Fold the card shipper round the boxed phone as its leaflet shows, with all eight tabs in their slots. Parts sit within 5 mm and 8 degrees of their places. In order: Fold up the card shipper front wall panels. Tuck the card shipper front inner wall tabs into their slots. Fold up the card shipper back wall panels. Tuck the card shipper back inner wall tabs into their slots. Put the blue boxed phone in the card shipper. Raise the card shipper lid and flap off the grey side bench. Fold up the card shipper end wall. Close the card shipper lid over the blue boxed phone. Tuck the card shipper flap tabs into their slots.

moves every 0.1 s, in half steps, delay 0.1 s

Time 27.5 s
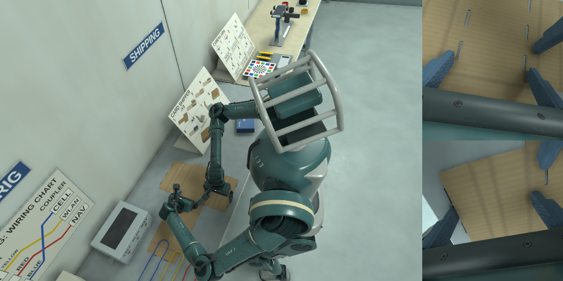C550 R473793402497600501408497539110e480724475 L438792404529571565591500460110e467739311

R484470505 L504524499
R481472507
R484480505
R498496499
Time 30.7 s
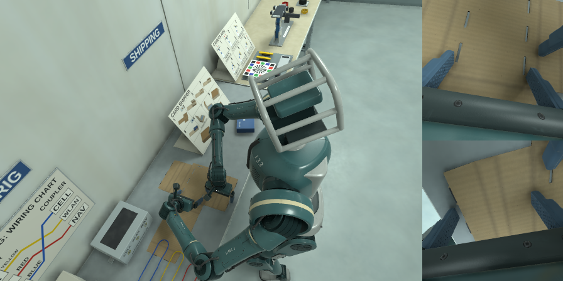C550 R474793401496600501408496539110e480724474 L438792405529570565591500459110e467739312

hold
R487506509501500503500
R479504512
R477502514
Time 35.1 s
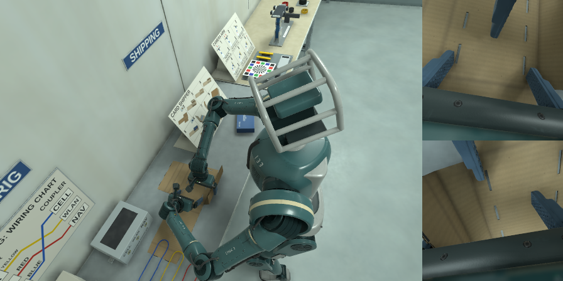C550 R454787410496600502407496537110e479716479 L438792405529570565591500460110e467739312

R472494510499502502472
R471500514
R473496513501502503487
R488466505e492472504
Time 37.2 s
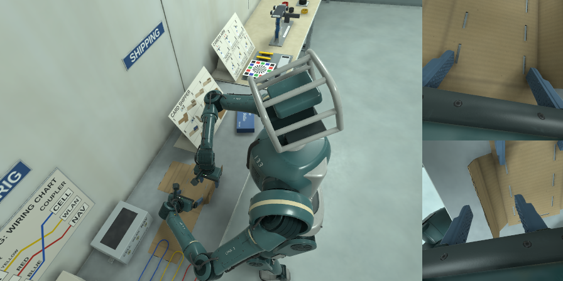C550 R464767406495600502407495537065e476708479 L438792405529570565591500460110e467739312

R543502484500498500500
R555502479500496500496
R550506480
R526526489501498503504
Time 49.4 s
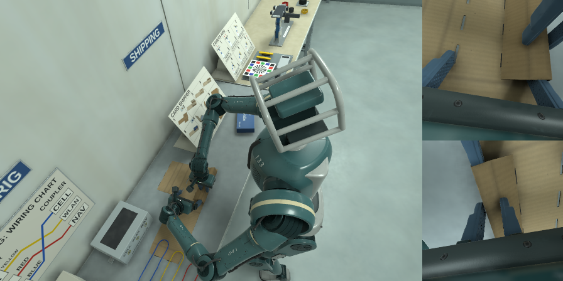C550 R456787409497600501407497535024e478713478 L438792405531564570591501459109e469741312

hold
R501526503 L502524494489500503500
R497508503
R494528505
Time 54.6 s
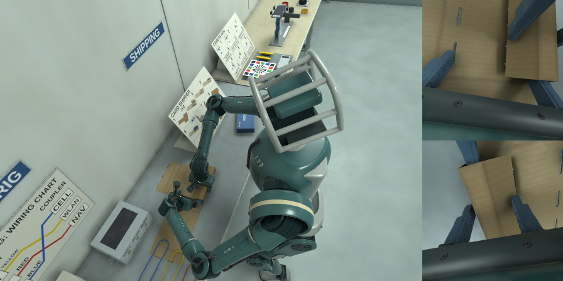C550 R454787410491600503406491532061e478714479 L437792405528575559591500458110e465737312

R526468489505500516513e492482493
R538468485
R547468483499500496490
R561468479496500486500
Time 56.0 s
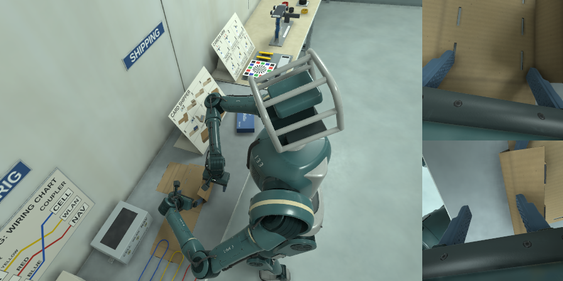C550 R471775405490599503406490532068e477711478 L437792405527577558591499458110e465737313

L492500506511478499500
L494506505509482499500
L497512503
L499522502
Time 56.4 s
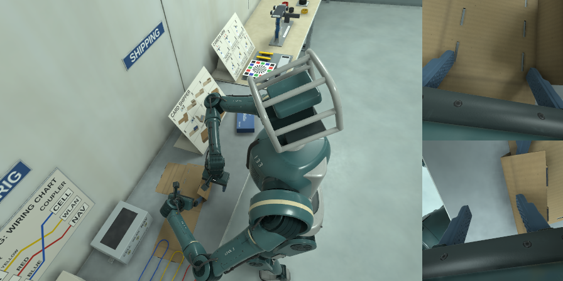C550 R471775405490599503406490532068e476710478 L436792405522574564594500467110e467738310

L499530502
L500532500
hold
hold
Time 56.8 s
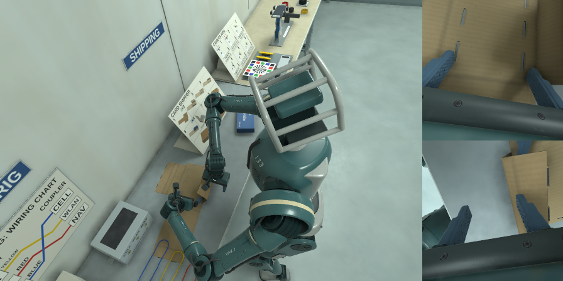C550 R471775404490599503406490532068e477710478 L436792405522573565595500467110e467739310

hold
R486500512502494501500 L502530501495500503500
R473502525503488505512 L503530499491500503500
R456516528503492509500 L503528497488500505500
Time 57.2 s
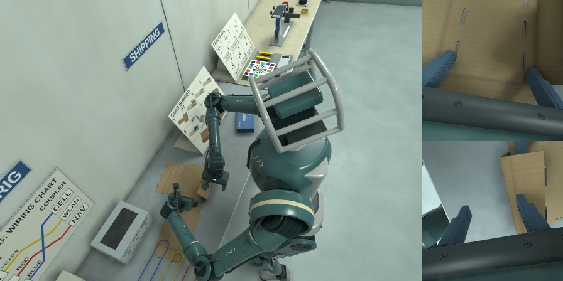C550 R469775407488599503405488528072e477709479 L436792405522573564595500467110e467738310

R445528523504496514513 L504526495488500505500
R445534516504500516500
R454532513504500514496
R464530510 L504526495
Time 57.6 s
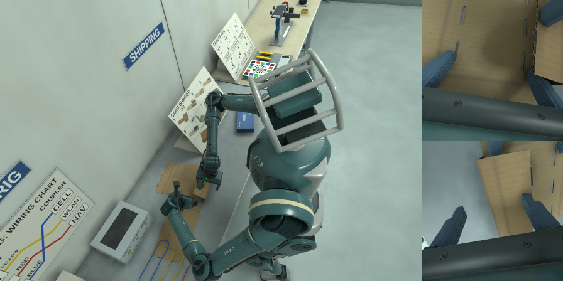C550 R460780410479598505406479527084e478710481 L436792405521576562595500467110e466737311

R468526509500500500489e500500500
R470520510496500492500
R472512508496500486489
R477512506495500482500
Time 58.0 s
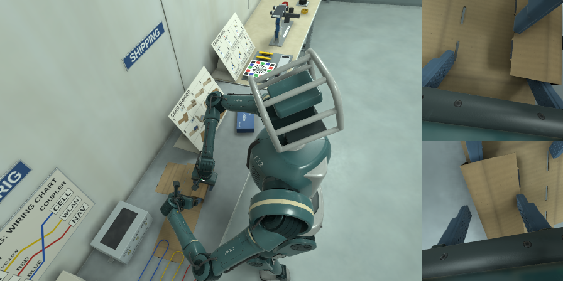C550 R453785412481598505406480527066e478711480 L436792405521576562595500467110e466737311

R484514504494500479495
R493516502493500481500
R497516501496500486493
R500518500497500489500
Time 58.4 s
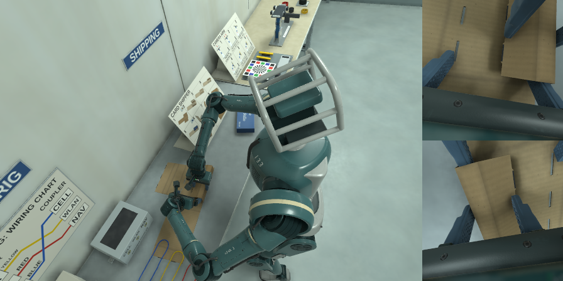C550 R451787413494600501404494527054e478712480 L436792405521576562595500467110e466737311

R500518500500502494492
R502518501
R502516501500500500490
R504514501500500500490
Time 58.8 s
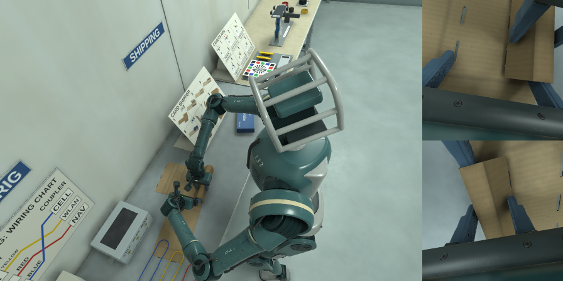C550 R452789412499600500404499527043e478713480 L436792405521576562595501467110e466737311

R502512501501502498490
R506512500501502498490
R506512500501502498490
R508512500
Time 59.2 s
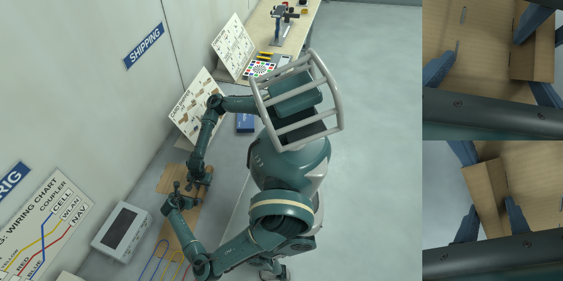C550 R453789412499600500404499527038e479714480 L436792405521575562595501467110e466737311

R506510500
hold
R506510500499500496490
hold
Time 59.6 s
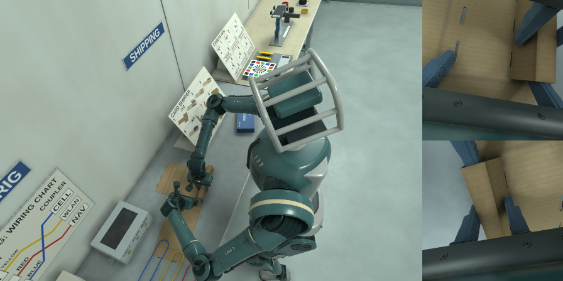C550 R453789412498600500404499527036e479714480 L436792405521575562595501467110e466738311

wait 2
R504506501
R504500501
R506498502
hold
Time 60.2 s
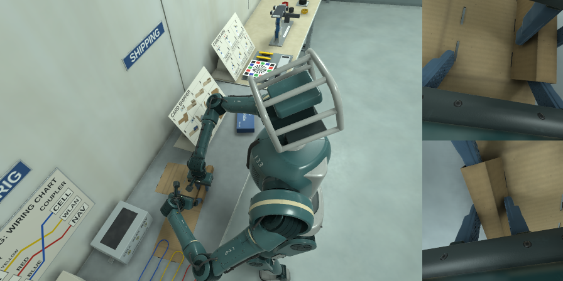C550 R454789412498600500404498527036e479714480 L436792405521575562595500467110e466738311

R504498501
R504498501
R504498501499502496500
R504498501499502496490
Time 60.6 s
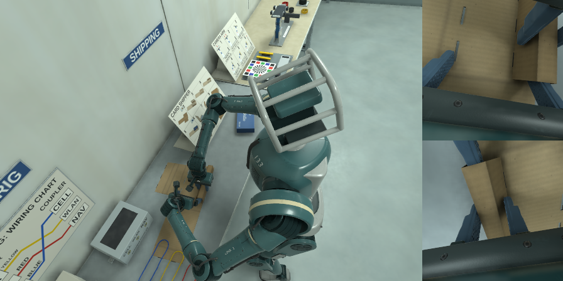C550 R454789412498600500404498527034e479713480 L436792405521576562595500467110e466737311

hold
hold
hold
hold
R496506505499502496510
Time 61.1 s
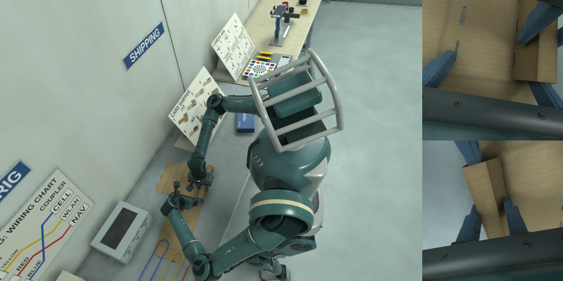C550 R454789412498600500404498527034e479713480 L436792405521576562595500467110e466737311

R489514507499502496508
R489520507
R491524503501500498490
R491522503
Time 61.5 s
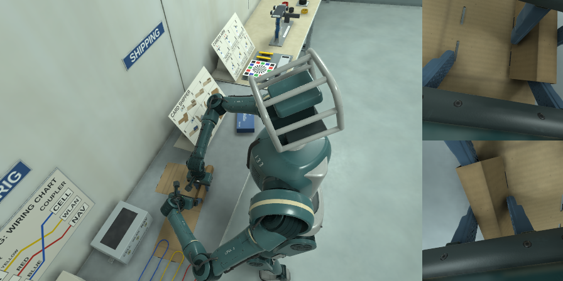C550 R453790412500600499404500527043e479714480 L436792405521576562595500467110e466737311

R486522506500502500504
R486524506
hold
hold
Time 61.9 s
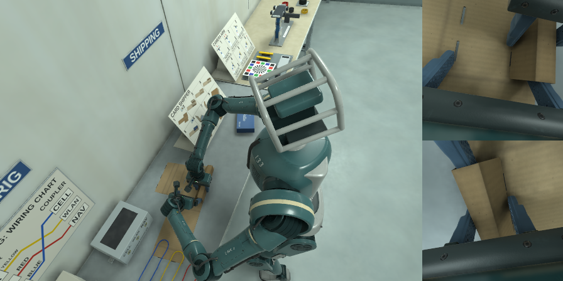C550 R452793412501600499404502527046e479715479 L436792405521576562595500467110e466737311

hold
R492506504501502503497
hold
hold
hold
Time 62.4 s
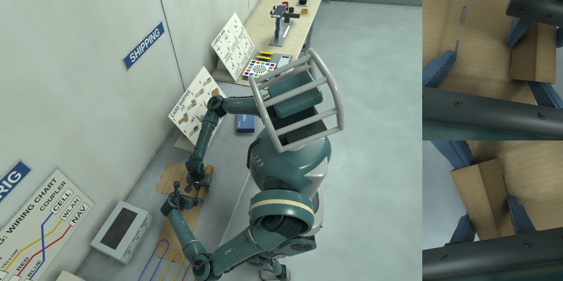C550 R452793412501600499404502527046e479716479 L436792405521576562595500467110e466737311

R495502503501500503490
R499500502501500503490
R499498502501502503490
R502498501501502503490
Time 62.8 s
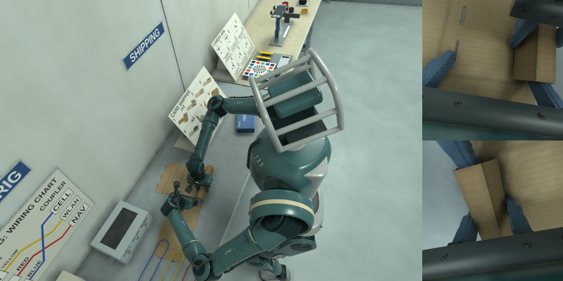C550 R453793412501600499404501527040e479716479 L436792405521576562595500468110e466737311

R499498502501502503490
R500498500500500500490
R495498503500500500492
hold
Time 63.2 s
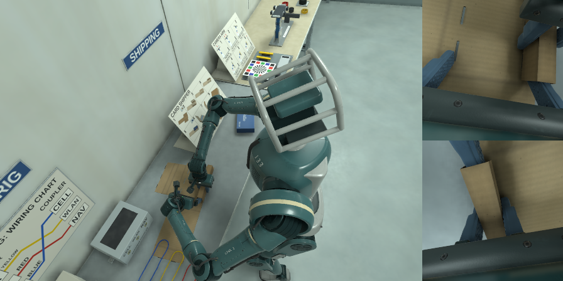C550 R455793412500600499404501527026e479716479 L436792405521576562595500468110e466737311

hold
R492504504501502503497
R492510504 L504524495
L502516494495500503500
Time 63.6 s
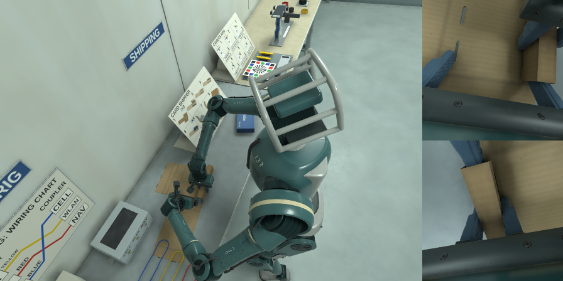C550 R455793412501600499404501527026e479716479 L436792405521576562595500468110e466737311

R492510506502500501508 L499502491497498503500
L490474470504496499500
R494510505 L482444450516494496500
L486424471521494494500
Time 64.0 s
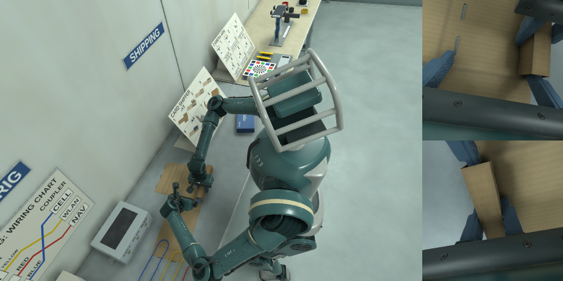C550 R454794412500600499404500526026e479716479 L435789402520575564595500470110e466737308

R499510504500502500500 L500430508521498494500
L508464536
L509502538
L507524525
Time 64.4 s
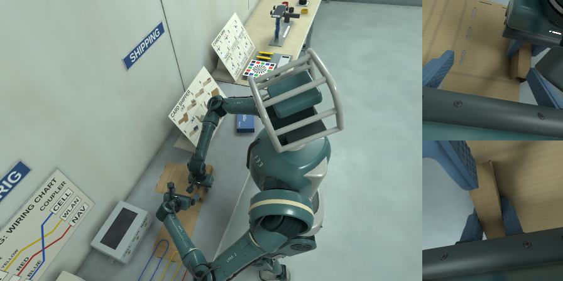C550 R454794412500600499404500527026e479716479 L435778403521566572596501472110e467735302

L501528509
L498528499
L498528499500500500500
L501530498
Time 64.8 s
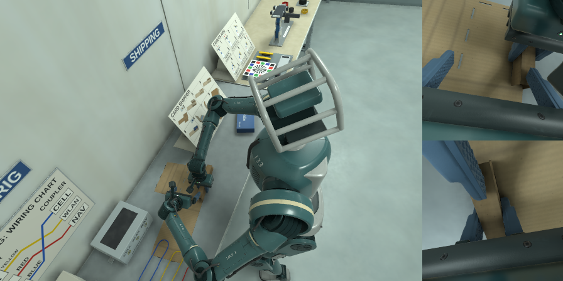C550 R454794412500600499404500527026e479716479 L436781406521565573596500472110e468737306

hold
hold
hold
L497512497
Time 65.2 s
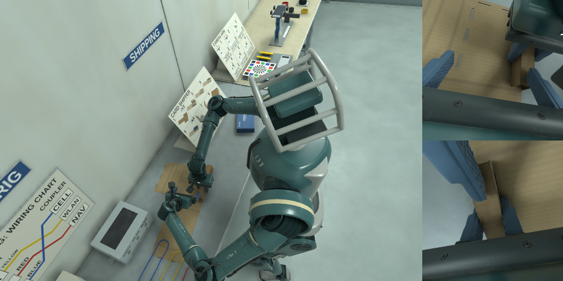C550 R454794412500600499404500527026e479716479 L436782406523564573596498472110e468737306

L494498492
L488490471491502510500
L482490450487502509500
L485516462487504507500
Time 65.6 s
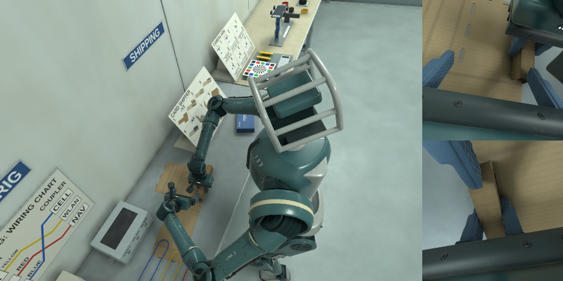C550 R454794412500600499404500527026e479716479 L434780402521568570596500471110e467736304

L495548488490508505500
L502552513492506504500
L505540525
L506530529
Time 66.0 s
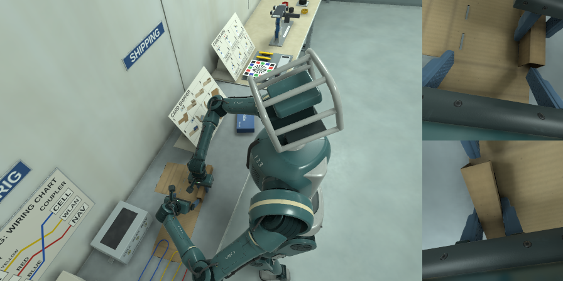C550 R454794412500600499404500527026e479716479 L434788400521573564595501468110e467735305

L508524528
L505518525
L501514517
L500518508
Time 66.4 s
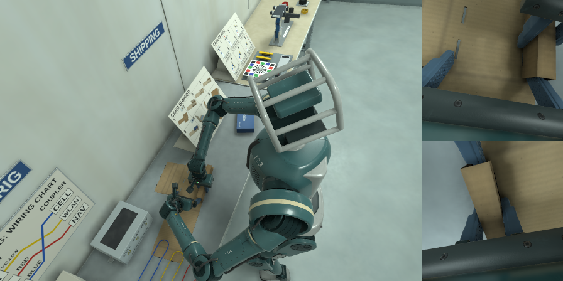C550 R454794412500600499404500527026e479716479 L435792405522573564595501468110e467738310

L501526503
L500528500
hold
hold
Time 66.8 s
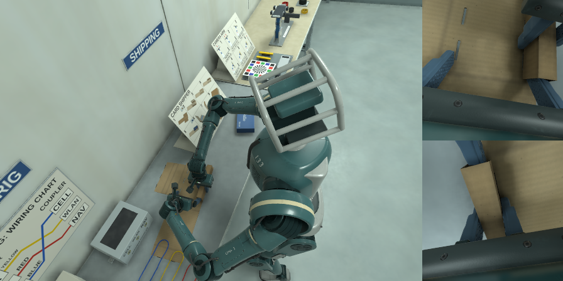C550 R454794412500600499404500527026e479716479 L435792405522573565594500467110e466738311

L500516500
L499506502
L498504506
L495504509
L495506509
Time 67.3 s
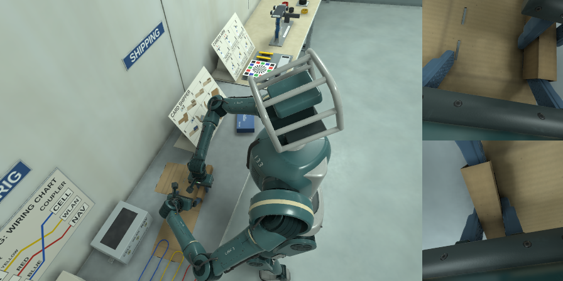C550 R454794412500600499404500527026e479716480 L435792405522573564595500467110e466738311

L496510507
L497518501
R499510502500500500510 L499524497
L499526497
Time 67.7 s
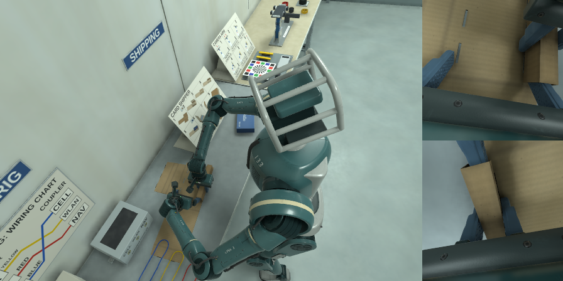C550 R454794412500600499404500527026e479716479 L435792407522573565595500467110e466738312

hold
hold
R494502505501500498516
R494466505e494474506
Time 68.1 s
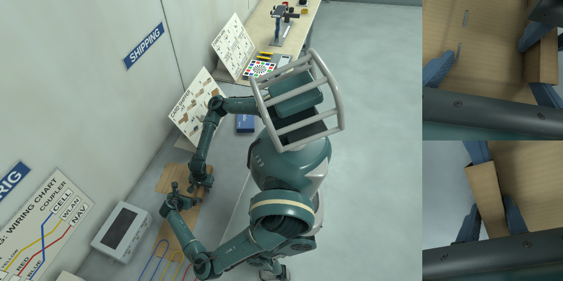C550 R455794412500600499404500527035e479716479 L435792407522572565595500468110e466738312

R491426501500500500522
R471416506500500500500
R447436515499500497522
R420468523499500496500
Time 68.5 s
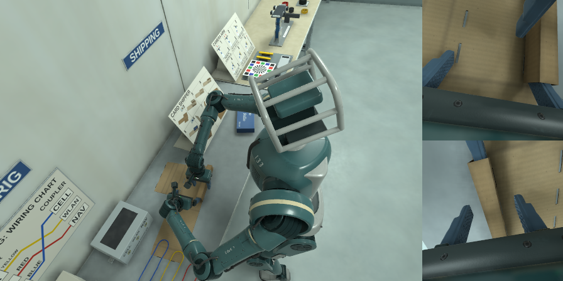C550 R452782413500600500404500527067e478709481 L435792407522572566595500468110e466738312

R406492527499500496521
R397504529499500496500
R397508529499500496518
R399514529
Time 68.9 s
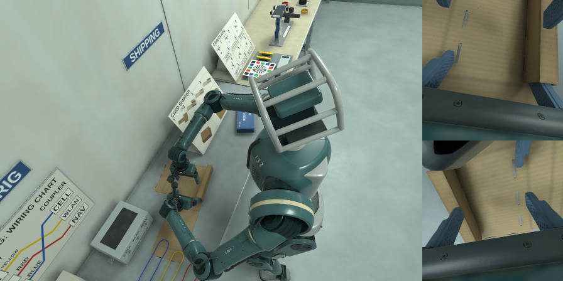C550 R434778418503600499404503527096e476707478 L435792407522572566595500468110e466738312

R401522530499500497505e477506440
R410536527
R420548521
R441554515
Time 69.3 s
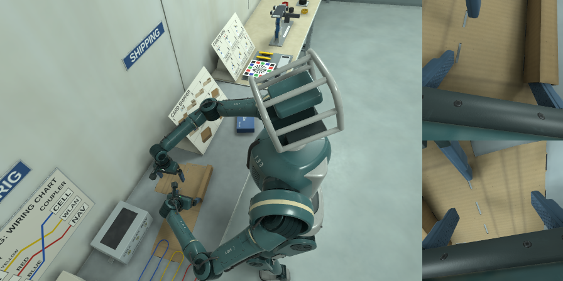C550 R414782424506600498404506527110e471709465 L435792407522572566595500468110e466739312

R459550510
R479544506
R493536502
R497524501
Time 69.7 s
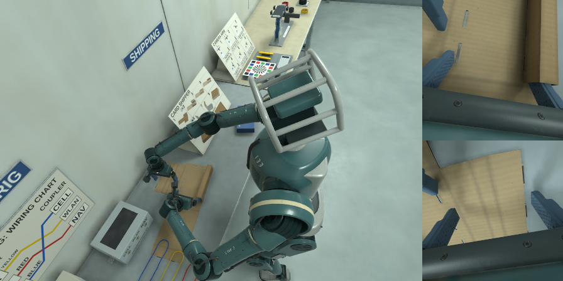C550 R405792426506600498404506527110e470714451 L435792407522572566595500468110e466739312

hold
hold
R509508497 L499526496
R518510495 L499526496497500501500
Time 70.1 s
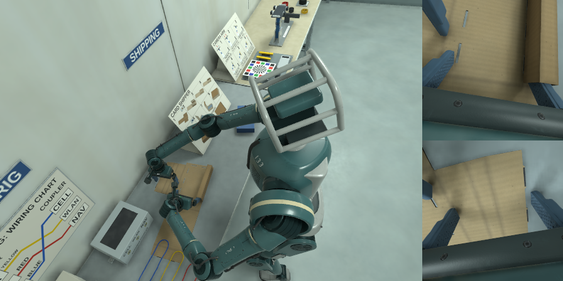C550 R405794426505600498404505527109e470716449 L435792407522572566595500468110e466739312

R520508496
R514506496 L497526495497500501500
R509498497
R510488495
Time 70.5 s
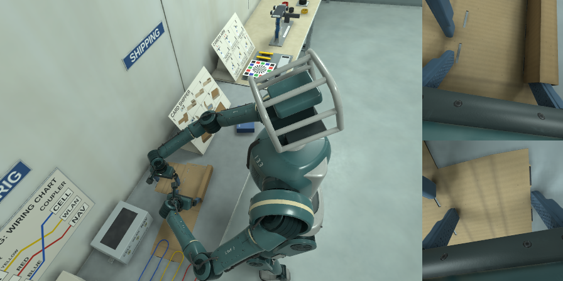C550 R407794426503600499404503527110e470716455 L435792407523571566595500468110e466739312

R512480495
R514476494
R515478492
R513484493
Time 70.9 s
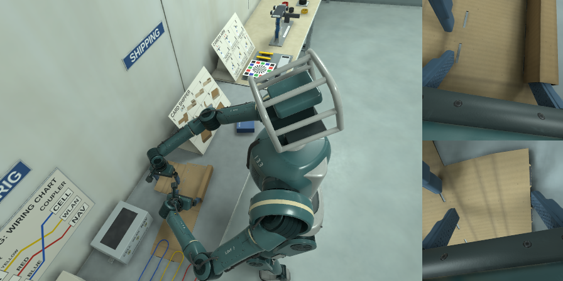C550 R408790426503600499404503527110e470714458 L435792407523571566594500467110e467739312

R494502498
R479520502
R477536506
R493542502
